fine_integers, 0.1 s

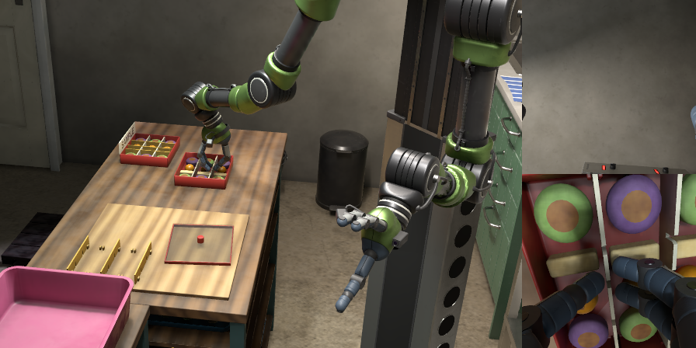R 110 -681 40, 6 -8 -99, 74 -67 10, 7, tips 0 -12 145, 12 11 146, -12 12 146. L 531 383 423, 94 34 0, 0 0 -100, 126, tips 0 75 145, 12 -74 147, -12 -74 147. Base. Camera 1175 1027 1023, -53 -72 -45, -81 58 3
11014,-68120,4043,27799,12276,343,651,0,-1214,14513,1152,1132,14633,-1152,1162,14637,53057,38254,42285,-13517,9441,-9508,12610,0,7515,14545,1151,-7402,14656,-1151,-7402,14656,0,0,0

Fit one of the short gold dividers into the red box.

11012,-68124,4045,27797,12274,345,1180,0,-1522,14513,1151,1311,14634,-1151,1344,14640,53051,38254,42286,-13521,9441,-9510,12610,0,7519,14542,1151,-7410,14652,-1152,-7410,14652,-21,9,4
